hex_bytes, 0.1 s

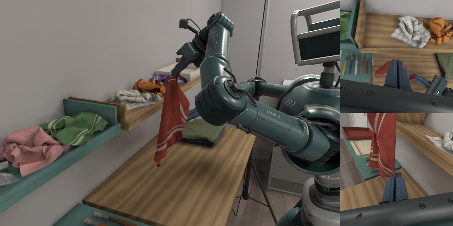R 72 383 1028, -84 37 -40, -54 -44 72, 2. L 22 180 918, -57 70 42, 59 0 80, 2. Base. Camera 1509, 0 33 94, 100 -1 0

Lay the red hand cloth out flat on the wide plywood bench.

7B08267AF7E678D760FFF7B37F78487D37ED83BFFF800800800
